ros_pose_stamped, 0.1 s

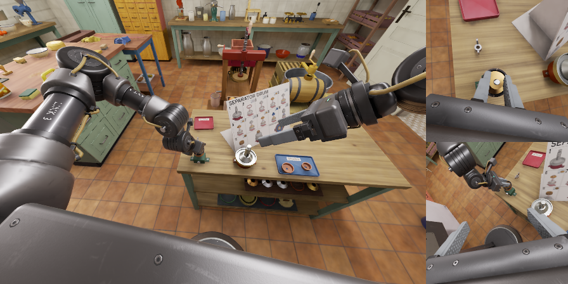R 378 -87 408, 19 66 -73, 84 -50 -23, 110. L 515 158 114, 55 -13 -82, -23 -97 0, 24. Base. Camera 126 14 645, 62 12 -77, 18 -98 0
right_pose: {position: {x: 0.3776, y: -0.0865, z: 0.4076}, orientation: {x: -0.828, y: -0.423, z: -0.249, w: 0.269}}
right_gripper: {position: 0.1100}
left_pose: {position: {x: 0.5147, y: 0.1579, z: 0.1143}, orientation: {x: 0.948, y: -0.109, z: 0.296, w: 0.033}}
left_gripper: {position: 0.0242}
base: {forward: 0.0000, left: 0.0000, turn_left: 0.000}

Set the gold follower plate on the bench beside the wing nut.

right_pose: {position: {x: 0.3773, y: -0.0865, z: 0.4078}, orientation: {x: -0.828, y: -0.423, z: -0.250, w: 0.269}}
left_pose: {position: {x: 0.5148, y: 0.1579, z: 0.1382}, orientation: {x: 0.948, y: -0.109, z: 0.297, w: 0.033}}
left_gripper: {position: 0.0000}
base: {forward: 0.0001, left: 0.0000, turn_left: 0.000}
